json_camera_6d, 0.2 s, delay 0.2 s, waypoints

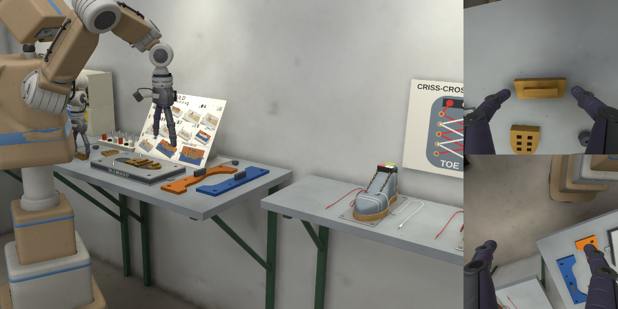R -198 -53 1403, 0 96 27, -47 -24 85, 126, tips 0 -74 146, 0 74 147. L -653 -11 2073, 0 96 28, -70 -20 69, 91, tips 0 54 146, 0 -53 146. Base. Camera 593, 0 -96 -28
{"right": {"position": [-0.198, -0.053, 1.403], "rotation": [-0.883, 0.125, -0.452, -0.469, -0.245, 0.849], "gripper": 0.126, "thumb": [0.000, -0.074, 0.146], "index": [0.000, 0.074, 0.147]}, "left": {"position": [-0.653, -0.011, 2.073], "rotation": [-0.715, 0.195, -0.671, -0.699, -0.202, 0.686], "gripper": 0.091, "thumb": [0.000, 0.054, 0.146], "index": [0.000, -0.053, 0.146]}, "base": [0.000, 0.000, 0.000]}

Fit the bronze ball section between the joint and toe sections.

{"right": {"position": [-0.198, -0.053, 1.402], "rotation": [-0.883, 0.125, -0.452, -0.469, -0.245, 0.849], "gripper": 0.126, "thumb": [0.000, -0.074, 0.146], "index": [0.000, 0.074, 0.147]}, "left": {"position": [-0.654, -0.002, 2.076], "rotation": [-0.716, 0.197, -0.670, -0.698, -0.200, 0.687], "gripper": 0.091, "thumb": [0.000, 0.054, 0.146], "index": [0.000, -0.053, 0.146]}, "base": [0.000, 0.000, 0.001]}
